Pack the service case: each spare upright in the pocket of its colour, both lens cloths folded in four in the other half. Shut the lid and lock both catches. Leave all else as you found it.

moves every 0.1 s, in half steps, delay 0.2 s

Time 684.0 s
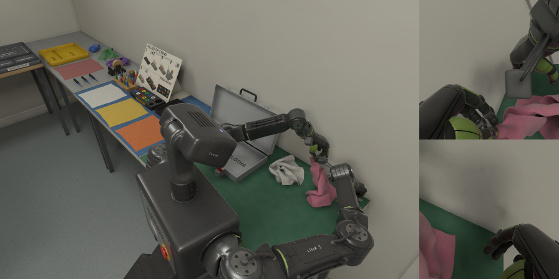C538 R634719435500600500590500544055t515512624i524582626m506582625r490540566l479539560e590663349 L608694461500600500400500498000t517451622i523438624m504448624r490457556l478458551e513671472

R499440498e499450504 L498440499e505448496
R498440499e499450504 L498442499e505448496
R498448499e499452504 L498450499e503450497
R498454499e497456505 L498454499e503454497
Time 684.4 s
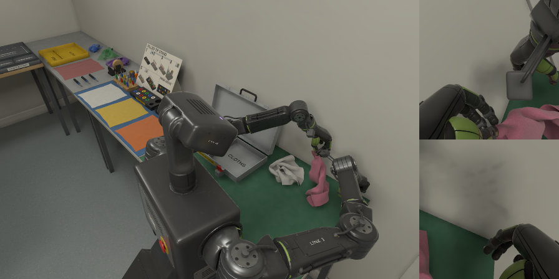C538 R634710435500600500590500544055t515512624i524582626m506582625r490540566l479539560e590654349 L608684462500600500400500498000t517451622i523438624m504448624r490457556l478458551e513661472

R499454498e497456505 L498454499e503454497
R498456499e497458505 L498456499e501456498
R498466499e498462507 L498466499e501460498
R497480497 L498482499
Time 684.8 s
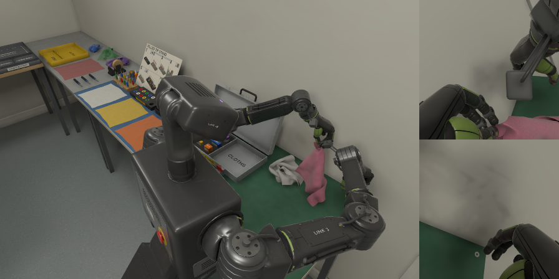C538 R634699435500600500590500544055t515512624i524582626m506582625r490540566l479539560e590643349 L608674462500600500400500498000t517451622i523438624m504448624r490457556l478458551e513651472

hold
hold
R498496499
hold
